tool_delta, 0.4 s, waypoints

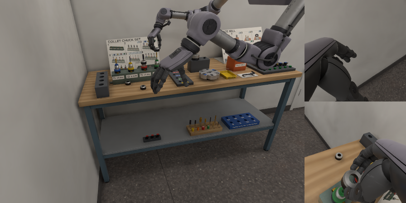R 16 308 1323, 14 98 -16, -76 0 -65, 35, tips 15 21 124, 23 71 125, 5 71 125, -12 43 55, -28 40 50. L 51 272 588, 0 100 0, 99 0 17, 96, tips 15 12 123, 26 -105 124, 5 -106 125, -16 -106 122, -40 -102 103. Base. Camera 1357, -2 49 87, 100 5 0

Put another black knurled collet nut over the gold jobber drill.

R492501527500500500485t501519496i499490498m500490497r500500500l500500500 L500500500
